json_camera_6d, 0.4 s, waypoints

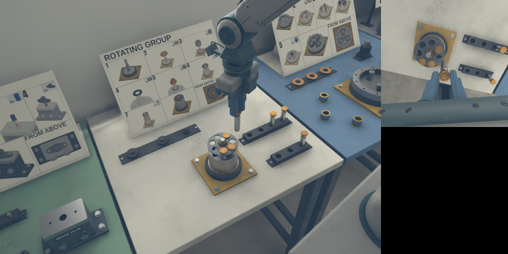R 123 -47 787, 10 72 69, 69 -55 47, 20. Camera 746, -10 -72 -69
{"arm": {"position": [0.123, -0.047, 0.787], "rotation": [-0.717, -0.424, 0.553, 0.689, -0.550, 0.472], "gripper": 0.020}}

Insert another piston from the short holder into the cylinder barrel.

{"arm": {"position": [0.056, -0.029, 0.794], "rotation": [-0.710, -0.436, 0.553, 0.698, -0.542, 0.468], "gripper": 0.000}}
